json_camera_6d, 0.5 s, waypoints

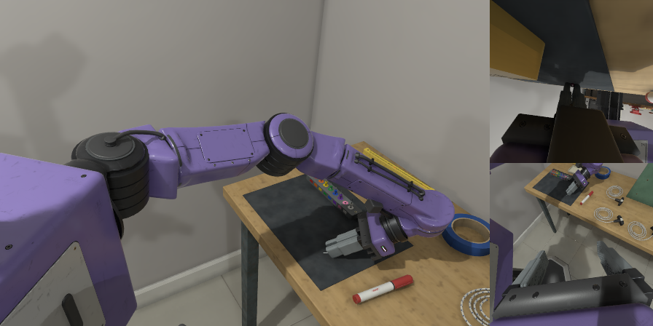R -27 227 355, 33 23 92, 92 13 -36, 94. L 194 187 866, -81 42 42, -12 57 -81, 6. Base. Camera 1412, 0 -82 -58
{"right": {"position": [-0.027, 0.227, 0.355], "rotation": [0.202, -0.965, 0.165, 0.923, 0.132, -0.360], "gripper": 0.094}, "left": {"position": [0.194, 0.187, 0.866], "rotation": [0.578, 0.705, 0.411, -0.122, 0.573, -0.811], "gripper": 0.006}, "base": [0.000, 0.000, 0.000]}

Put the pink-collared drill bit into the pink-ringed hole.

{"right": {"position": [-0.027, 0.227, 0.354], "rotation": [0.202, -0.965, 0.166, 0.923, 0.131, -0.361], "gripper": 0.094}, "left": {"position": [0.194, 0.175, 0.858], "rotation": [0.581, 0.706, 0.406, -0.121, 0.568, -0.814], "gripper": 0.000}, "base": [0.000, 0.000, 0.000]}
